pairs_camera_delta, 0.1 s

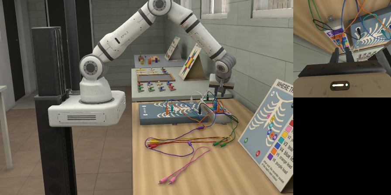R 351 -18 1585, 6 58 81, -99 -10 14, 21. Base. Camera 1312, -3 -97 -23

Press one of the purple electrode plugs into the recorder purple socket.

position x=-15 y=-2 z=-10 rotation rx=+5.1 ry=+12.3 rz=+12.9
